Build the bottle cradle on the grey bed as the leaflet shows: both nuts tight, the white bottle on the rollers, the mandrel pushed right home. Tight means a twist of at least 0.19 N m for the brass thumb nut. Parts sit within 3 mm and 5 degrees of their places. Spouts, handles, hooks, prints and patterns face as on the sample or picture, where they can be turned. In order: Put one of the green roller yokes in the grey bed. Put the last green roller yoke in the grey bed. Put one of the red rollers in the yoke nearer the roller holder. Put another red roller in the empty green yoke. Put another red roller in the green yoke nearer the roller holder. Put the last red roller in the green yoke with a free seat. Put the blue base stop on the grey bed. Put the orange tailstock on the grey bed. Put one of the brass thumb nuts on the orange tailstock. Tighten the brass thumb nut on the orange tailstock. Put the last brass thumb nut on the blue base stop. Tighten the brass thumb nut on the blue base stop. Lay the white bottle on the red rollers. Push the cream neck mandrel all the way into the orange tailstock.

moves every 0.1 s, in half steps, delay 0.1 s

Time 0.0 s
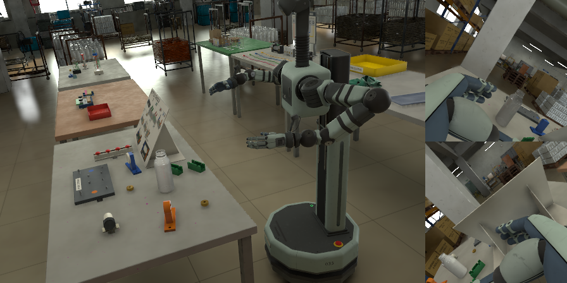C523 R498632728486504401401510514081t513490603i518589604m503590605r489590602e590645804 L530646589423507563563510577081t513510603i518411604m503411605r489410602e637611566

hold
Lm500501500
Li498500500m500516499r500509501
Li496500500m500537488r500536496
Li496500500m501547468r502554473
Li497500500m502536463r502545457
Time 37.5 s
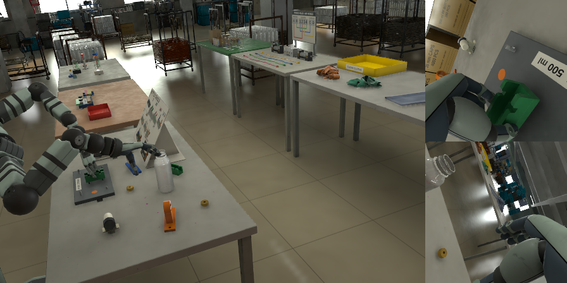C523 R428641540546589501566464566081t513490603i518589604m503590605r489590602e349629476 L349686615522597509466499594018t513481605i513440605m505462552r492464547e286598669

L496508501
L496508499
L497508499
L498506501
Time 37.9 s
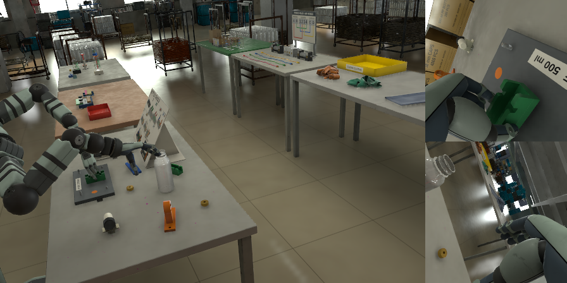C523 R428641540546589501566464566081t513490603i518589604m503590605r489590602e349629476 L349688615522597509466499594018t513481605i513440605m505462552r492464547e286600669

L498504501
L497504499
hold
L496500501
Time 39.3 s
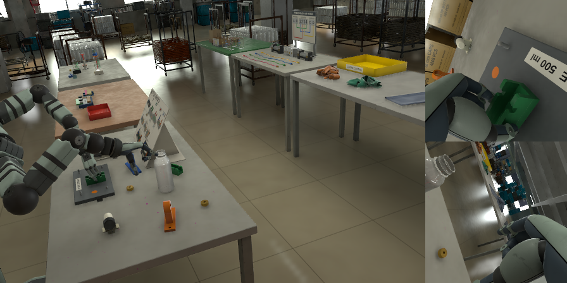C523 R428641540546589501566464566061t513490603i513588604m505538572r491535572e349629476 L349689615522597509466499594018t513481605i513440605m505462552r492464547e287601669

Rm500500495r500500495
R497498503t500501501i500498501 Lt500488497i501512497
R498494513t500505501i500495501 Lt500496499i500504499
R500488525499498503500t500508501i500491501 L498498501t500501500i500499500
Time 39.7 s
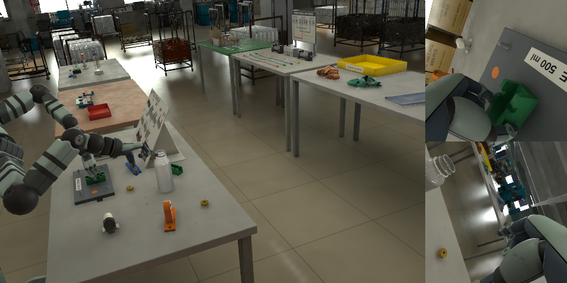C523 R428641541547589501566464566060t513490603i513587604m505537563r491534556e350629476 L349689615522597509466499594018t513481605i513440605m505462552r492464547e287601669

R502482546496496506500t500511501i500490500
R504478566496496506500t500510501i500490500 Lt500501500i500499500
R506478584494496508500i500491500 Li500499500
R506480597493496511500t500506499i500495500 L497496499t500503500i500497500
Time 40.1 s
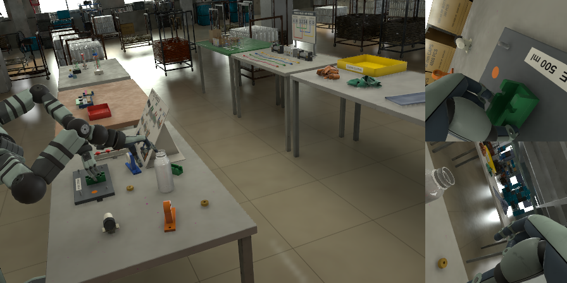C523 R429638550544590500566468568043t513501606i513575605m505537562r491534556e357621481 L349689615522597509466499594021t513483605i513438605m505462552r492464547e287601669

R505484601492494509500i499500500 L497492499t500507500i500494500m500501503r500501503
R505490601492494509500t500508500i500490499m500500499r500500499 L497486499i500494500m500500505r500502505
R506494603492494509500t500498500i500499500m500499500 L497472503i500496500m500500505r500502505
R506498603492494509500t500500499i500499500 L495458510499496498500m500500505r500501505e480480511
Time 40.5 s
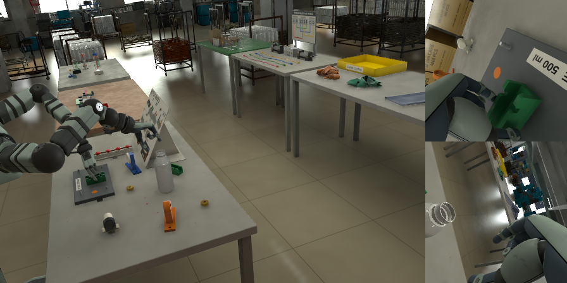C523 R431635572536593496566477572034t513507605i513570605m505537562r491534556e369605497 L349688615522597509466499594028t513488605i513433605m505463555r492465549e286600669

R506498603492494509500t500500499i500501500 L490450526499490496500m500500504r500500504e465478522
R506496603492494509500t500517498i501484497m500500498r500500499 L484448543496484495500m500501504r500500503
R506496603495494510500t500502500i500501500m500501500r500500501 L480454563495478491500r500500502
R508498603495494510500r500500501 L475462579494472489500
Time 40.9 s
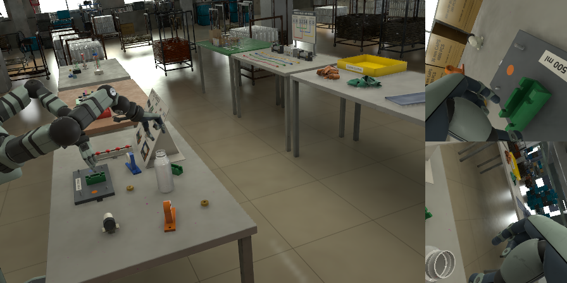C523 R433635595529595492564487576027t513510604i513564605m505536562r491534555e375594519 L348678620523597509459501591030t513490605i513432605m505463561r492466554e279594673

R508498603492494509500m500500501 L474466588494468489500
R505500601492494507500 L474466588494466489500
R505512587494496506500 L472468589494466489500
R505530568496496506500 L473468591496466487500e414510526
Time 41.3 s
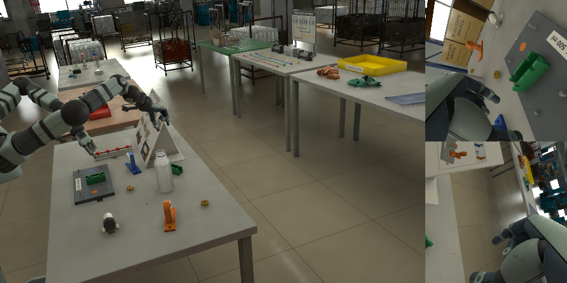C523 R435636618522597488561496579030t513510604i513569605m505537562r491534556e375589546 L343670639529595512439509579030t513490605i513432605m505464562r492466555e260592682

R504552545497498503500 L474470588498466486500e416516521
R502572525499498503500 L475470586498468488500e423516514
R501588508 L475468586500468487500
R502598499e519558494 L477470585500468487500
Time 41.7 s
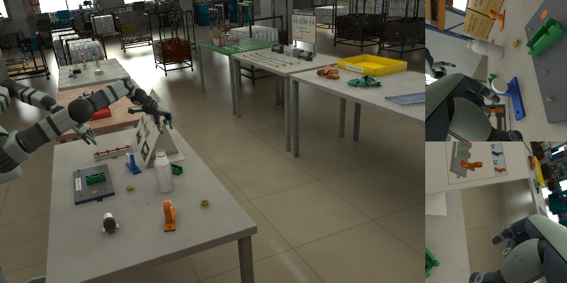C523 R435647629519597485559501581031t513509604i513569605m505536562r491534556e373595561 L337663659535592517423518561030t513490605i513432605m505464562r492466555e241595687

R499602496 L478472576499470490500
R499602496 L481476565499474492500
R499588498 L486484547500482494500
R497574497 L490490528501488496500
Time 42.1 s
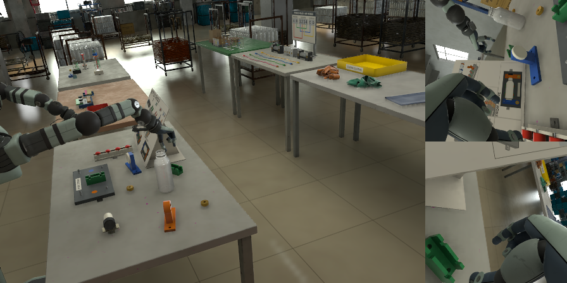C523 R435669629519597485559501581031t513509604i513569605m505536562r491534556e377607559 L333657676537589525413525542030t513490605i513432605m505464562r492466555e227597687

R497554497 L495492512
R499534496
R499514498
hold
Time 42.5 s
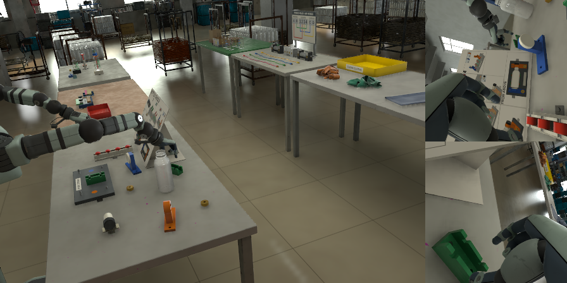C523 R435682629519597485559501581031t513509604i513569605m505536562r491534556e378613560 L332656681538589527411527537030t513490605i513432605m505464562r492466555e225598686

hold
hold
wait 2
R496496495 L501500497
hold
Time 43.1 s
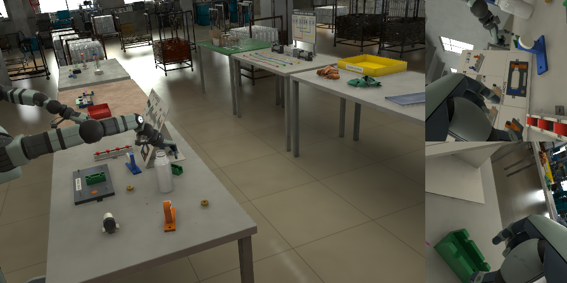C523 R435683629519597485559501581031t513509604i513569605m505536562r491534556e378613560 L332656681538589527411527537030t513490605i513432605m505464562r492466555e225598687

hold
hold
R501506496
R501514496 L499498496
R501526496499502498500
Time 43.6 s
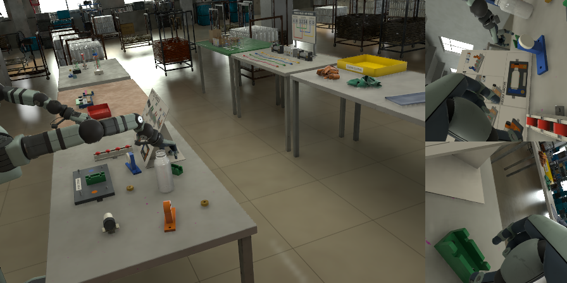C523 R435683629519597485559501581031t513509604i513569605m505536562r491534556e378613559 L332656680538589527411527537030t513490605i513432605m505464562r492466555e225598687

R503534495 L499498498
R501534496
R497530499
R497522499
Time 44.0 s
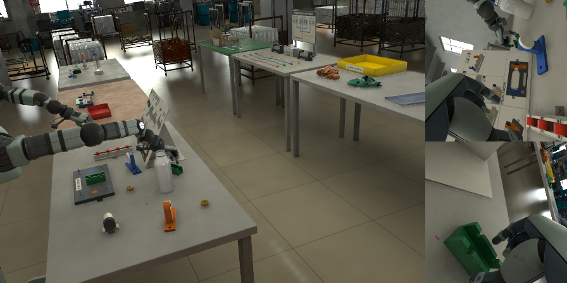C523 R436690628520597485560501580031t513509604i513569605m505536562r491534556e378617560 L332656680538589527411527537030t513490605i513432605m505464562r492466555e225598687

R499512498
R499504498
hold
hold
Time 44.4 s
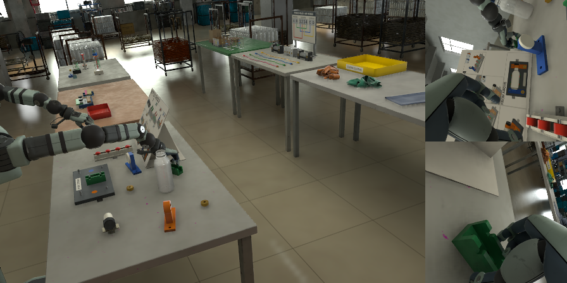C523 R436693629520597485560501580031t513509604i513569605m505536562r491534556e377619561 L332656680538589527411527537030t513490605i513432605m505464562r492466555e225598687

hold
R497498497t500505500i500497500
Rt500508500i500493500
Rt500511500i500490500
Rt500511500i500489500
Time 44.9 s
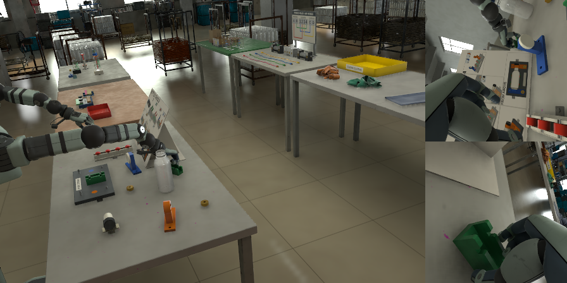C523 R436694628520597485560500580024t513514604i513565605m505536562r491534556e378619561 L332656680538589527411527537030t513490605i513432605m505464562r492466555e225598687

Rt500510500i500489500
Rt500502499i500496499
Rt501508498i502491497m500500498r500500498
Rt501514496i502485495m500500497
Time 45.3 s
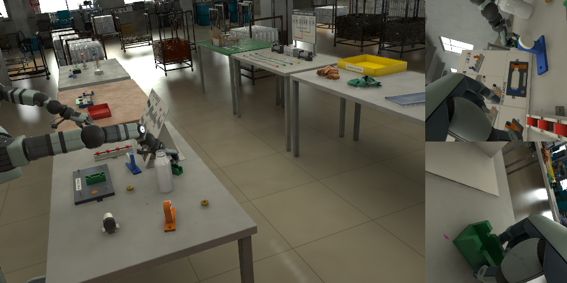C523 R436693628520597485560500580018t513518605i512561606m505536562r491534556e378619561 L332656680538589527411527537030t513490605i513432605m505464562r492466555e225598687

Rt501515496r500500497
Rt501516496i502484496m500500497
Rm500500497r500500498
Rr500500498
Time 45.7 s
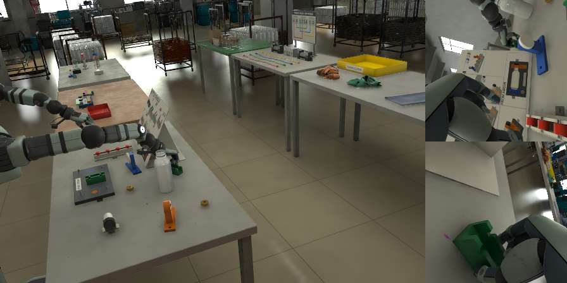C523 R436694628520597485560501580017t513519604i513560605m505536558r491534553e378619561 L332656680538589527411527537030t513490605i513432605m505464562r492466555e225598687

Rm500500497r500500498
R499492498
R497484497m500500498r500500498e501500497
R495466491500504500500e503492491
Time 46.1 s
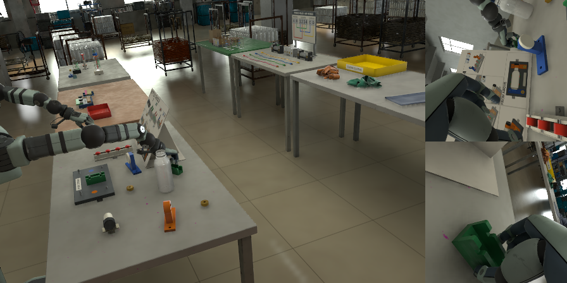C523 R436693628520597485560501580017t513519604i513560605m505536555r491534551e378619561 L332656680538589527411527537030t513490605i513432605m505464562r492466555e225598687

R491446486500510500500m500501498r500501498e502472487
R489422478502516499500e505456484
R484408471500520500500e502452480
R483400468500524500500r500501499
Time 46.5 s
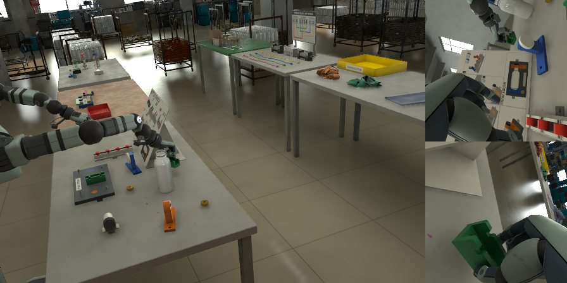C523 R434680625518597484567500574017t513519604i513560605m505537553r491535548e379613557 L332656680538589527411527537030t513490605i513432605m505464562r492466555e225598687

R481396466501526502500
R481396466501526502500
R481398466500526500500
R479410461498530501500
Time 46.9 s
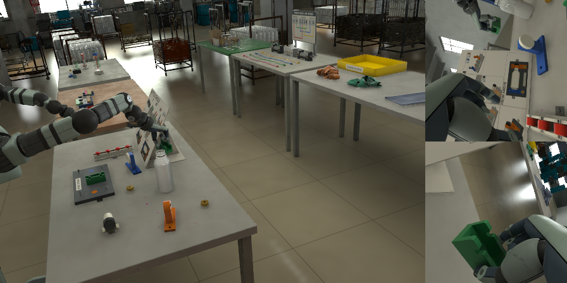C523 R431657618515597481580500560018t513519604i513560605m505537553r491535548e378601552 L332656680538589527411527537030t513490605i513432605m505464562r492466555e225598687

R474424454498536501500e477442505
R470446447500542500500e474440504
R467468437500548500500e473446502
R463486430500554500500e469444508
